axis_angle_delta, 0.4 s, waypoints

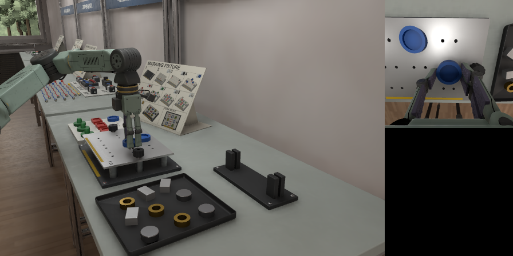R 627 -146 957, 0 1 -100, -17 -99 -1, 52. Base. Camera 179 -1015 1305, 59 74 -31, 78 -63 0

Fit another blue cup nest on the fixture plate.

position: 0.0 0.0 -0.5; rotation: -0.95 -0.29 -0.09 0.3; gripper: 4.2
base: 0.0 0.0 0.0
